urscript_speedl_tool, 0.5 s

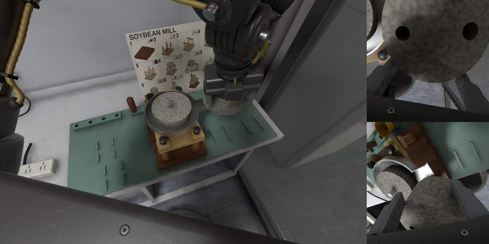R 129 325 417, -40 90 -15, 92 40 -4, 73. L 118 328 293, 19 97 16, 98 -18 -3, 88. Base. Head 12 55. Camera 1382, 0 82 57, 100 0 0

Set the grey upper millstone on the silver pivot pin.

speedl(in_tool([-0.004, -0.082, 0.050, 0.04, 0.07, 0.13]), a=5) # right
rq_move(92) # right
speedl(in_tool([-0.011, -0.108, -0.017, -0.03, -0.03, 0.16]), a=5) # left
rq_move(56) # left
set_base([0.000, 0.000, 0.000])
set_head([0.00, 0.00])
